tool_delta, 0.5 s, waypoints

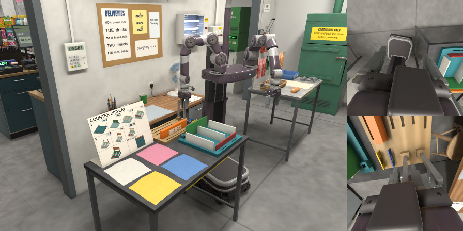R 81 684 1874, 0 100 -1, -77 1 64, 30. L 697 609 1698, 0 100 0, -83 0 -56, 94. Base. Camera 832, 0 37 93, 100 1 0

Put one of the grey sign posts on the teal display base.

R500500516500500500500 L500500500 B500500500
